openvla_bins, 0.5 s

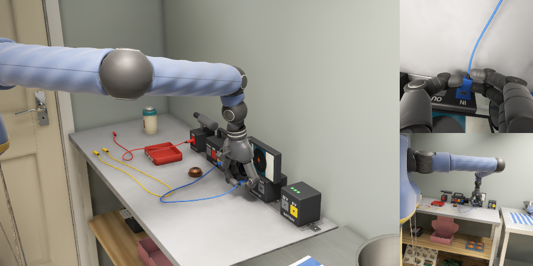R 133 169 1685, 12 89 43, -58 -29 76, 10, tips 0 -17 157, 15 15 159, -15 17 160. Camera 835, -3 -93 -37

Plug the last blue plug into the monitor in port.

135 127 131 128 128 128 0 128 128 128 128 128 128 128 128 128
